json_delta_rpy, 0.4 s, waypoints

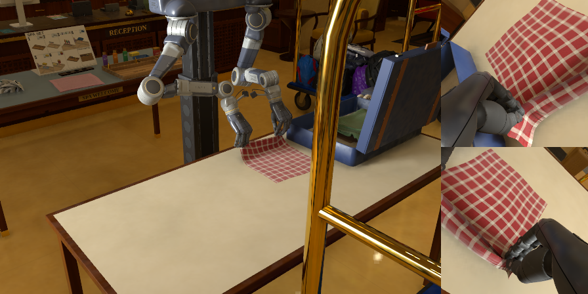R 343 -115 62, -16 3 -99, 98 8 -16, 0, tips 15 41 123, 22 52 126, 4 50 125, -12 47 121, -28 49 109. L 360 72 61, -16 4 -99, -98 10 16, 0, tips 13 -42 124, 21 -46 124, 2 -51 127, -12 -47 122, -28 -49 110. Base. Camera 1635 -1235 866, -71 55 -43, 62 78 -2

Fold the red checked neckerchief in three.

{"right": {"position": {"x": 9.9, "y": -2.0, "z": 7.9}, "rotation": {"roll": 0.2, "pitch": 2.9, "yaw": 0.1}, "thumb": {"thumb_x": 6.2, "thumb_y": 35.7, "thumb_z": -21.4}, "index": {"index_x": -2.8, "index_y": -23.8, "index_z": -11.6}, "middle": {"middle_x": 0.9, "middle_y": -11.0, "middle_z": -6.0}, "ring": {"ring_x": 0.0, "ring_y": -0.1, "ring_z": 0.0}, "little": {"little_x": 0.2, "little_y": 0.5, "little_z": -0.4}}, "left": {"position": {"x": 10.5, "y": -0.2, "z": 6.7}, "rotation": {"roll": 0.4, "pitch": 2.7, "yaw": -0.1}, "thumb": {"thumb_x": 7.1, "thumb_y": -38.3, "thumb_z": -22.4}, "index": {"index_x": -3.1, "index_y": 19.3, "index_z": -10.6}, "middle": {"middle_x": 2.8, "middle_y": 15.0, "middle_z": -8.2}, "ring": {"ring_x": 0.0, "ring_y": -0.2, "ring_z": 0.0}, "little": {"little_x": 0.1, "little_y": 0.0, "little_z": 0.0}}}
